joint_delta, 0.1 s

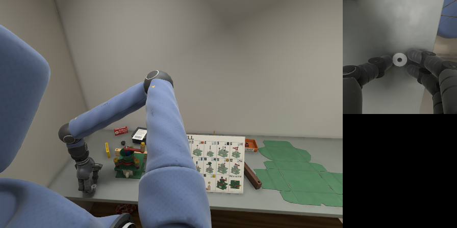R joints 102 -13 -111 107 -64 4 22, 474 288 23, 0 0 -100, -99 -12 0, 25, tips 0 -24 176, 15 23 178, -15 23 178. Torso joints 682. Base. Camera 10 -239 798, 84 16 -51, 19 -98 -1

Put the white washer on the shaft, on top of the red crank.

R500500500500500500500492t500504500i500495500m500496500 B500500500
